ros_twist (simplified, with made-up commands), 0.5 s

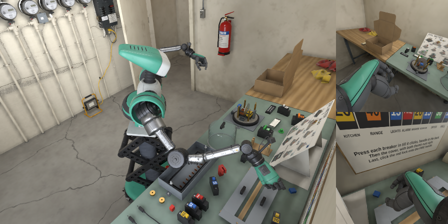R 665 -545 71, 60 8 -80, 13 -99 0, 17, tips 15 25 124, 15 69 125, 6 44 75, -10 40 66, -21 39 60. L 417 370 244, 12 -70 -71, -98 -18 1, 15, tips 15 -26 125, 15 -68 126, 6 -43 74, -10 -40 66, -21 -39 59. Base. Camera 254 -1157 912, -7 82 -57, 100 3 -9

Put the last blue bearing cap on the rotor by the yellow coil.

right_twist: {linear: {x: 0.007, y: -0.003, z: -0.021}, angular: {x: 0.00, y: 0.00, z: 0.00}}
right_gripper: {position: 0.017}
right_thumb: {thumb_x: 0.000, thumb_y: 0.000, thumb_z: 0.000}
right_index: {index_x: 0.000, index_y: 0.000, index_z: 0.000}
right_middle: {middle_x: 0.000, middle_y: 0.000, middle_z: 0.000}
right_ring: {ring_x: 0.000, ring_y: 0.000, ring_z: 0.000}
right_little: {little_x: 0.000, little_y: 0.000, little_z: 0.000}
left_twist: {linear: {x: 0.000, y: 0.000, z: 0.000}, angular: {x: 0.00, y: 0.00, z: 0.00}}
left_gripper: {position: 0.015}
left_thumb: {thumb_x: 0.000, thumb_y: 0.000, thumb_z: 0.000}
left_index: {index_x: 0.000, index_y: 0.000, index_z: 0.000}
left_middle: {middle_x: 0.000, middle_y: 0.000, middle_z: 0.000}
left_ring: {ring_x: 0.000, ring_y: 0.000, ring_z: 0.000}
left_little: {little_x: 0.000, little_y: 0.000, little_z: 0.000}
cmd_vel: {linear: {x: 0.000, y: 0.000}, angular: {z: 0.000}}
